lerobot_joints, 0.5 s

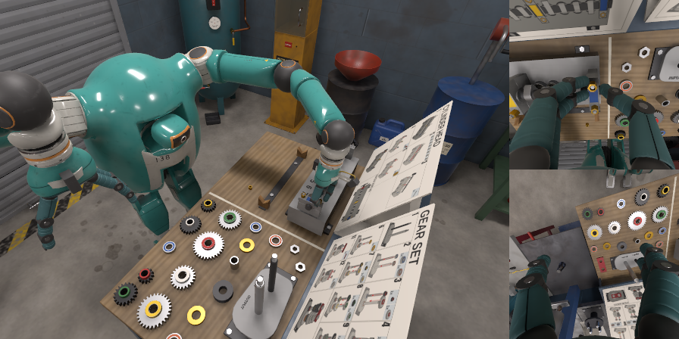R joints 125 85 -84 96 -62 107 131, 418 -319 1205, 0 0 -100, 0 100 0, 126, tips 0 -75 146, 12 74 147, -12 74 147. L joints 101 43 -82 56 -80 88 -51, 609 185 982, -1 0 -100, 9 -100 0, 14, tips 0 16 145, 12 -15 146, -12 -15 146. Torso joints 472. Base. Camera 845 -343 1629, -49 52 -70, 72 69 1
{"right_j1.pos": 125.2, "right_j2.pos": 85.0, "right_j3.pos": -83.8, "right_j4.pos": 95.7, "right_j5.pos": -62.0, "right_j6.pos": 107.0, "right_j7.pos": 130.5, "right_grip.pos": 100, "right_thumb_x.pos": 0.0, "right_thumb_y.pos": -74.9, "right_thumb_z.pos": 145.6, "right_index_x.pos": 11.5, "right_index_y.pos": 73.6, "right_index_z.pos": 146.7, "right_middle_x.pos": -11.5, "right_middle_y.pos": 73.6, "right_middle_z.pos": 146.7, "left_j1.pos": 101.1, "left_j2.pos": 43.2, "left_j3.pos": -81.7, "left_j4.pos": 56.0, "left_j5.pos": -79.7, "left_j6.pos": 88.4, "left_j7.pos": -50.9, "left_grip.pos": 11, "left_thumb_x.pos": 0.0, "left_thumb_y.pos": 16.1, "left_thumb_z.pos": 145.3, "left_index_x.pos": 11.5, "left_index_y.pos": -15.2, "left_index_z.pos": 146.2, "left_middle_x.pos": -11.5, "left_middle_y.pos": -14.6, "left_middle_z.pos": 145.9, "t1.pos": 471.9, "forward.pos": 0.0, "left.pos": 0.0, "turn_left.pos": 0.0}

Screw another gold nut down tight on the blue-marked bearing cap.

{"right_j1.pos": 125.2, "right_j2.pos": 85.0, "right_j3.pos": -83.8, "right_j4.pos": 95.7, "right_j5.pos": -62.0, "right_j6.pos": 107.0, "right_j7.pos": 130.6, "right_grip.pos": 100, "right_thumb_x.pos": 0.0, "right_thumb_y.pos": -74.9, "right_thumb_z.pos": 145.6, "right_index_x.pos": 11.5, "right_index_y.pos": 73.6, "right_index_z.pos": 146.8, "right_middle_x.pos": -11.5, "right_middle_y.pos": 73.6, "right_middle_z.pos": 146.8, "left_j1.pos": 101.9, "left_j2.pos": 43.0, "left_j3.pos": -83.8, "left_j4.pos": 54.8, "left_j5.pos": -77.8, "left_j6.pos": 87.6, "left_j7.pos": 13.7, "left_grip.pos": 12, "left_thumb_x.pos": 0.0, "left_thumb_y.pos": 17.1, "left_thumb_z.pos": 144.9, "left_index_x.pos": 11.5, "left_index_y.pos": -15.0, "left_index_z.pos": 146.2, "left_middle_x.pos": -11.5, "left_middle_y.pos": -15.2, "left_middle_z.pos": 145.8, "t1.pos": 471.9, "forward.pos": -0.1, "left.pos": 0.0, "turn_left.pos": 0.0}
